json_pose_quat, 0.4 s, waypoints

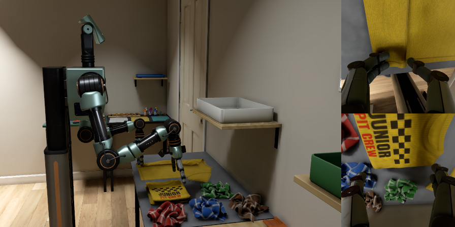R 465 -268 875, 17 1 -99, -1 100 1, 126, tips 0 -75 146, 12 74 147, -12 74 147. L 328 159 791, 1 -24 -97, 1 -97 24, 35, tips 0 27 146, 12 -25 146, -12 -26 146. Base. Camera 141 -1585 1413, 20 96 -18, 98 -21 1
{"right": {"position": [0.465, -0.268, 0.875], "rotation": [0.086, -0.004, 0.996, 0.005], "gripper": 0.126, "thumb": [0.000, -0.075, 0.146], "index": [0.012, 0.074, 0.147], "middle": [-0.012, 0.074, 0.147]}, "left": {"position": [0.328, 0.159, 0.791], "rotation": [0.121, 0.993, 0.005, 0.003], "gripper": 0.035, "thumb": [0.000, 0.027, 0.146], "index": [0.012, -0.025, 0.146], "middle": [-0.012, -0.026, 0.146]}, "base": [0.000, 0.000, 0.000]}

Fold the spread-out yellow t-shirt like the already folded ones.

{"left": {"position": [0.328, 0.158, 0.797], "rotation": [0.127, 0.992, 0.005, 0.004], "thumb": [0.000, 0.027, 0.145], "index": [0.012, -0.026, 0.146], "middle": [-0.012, -0.025, 0.146]}}
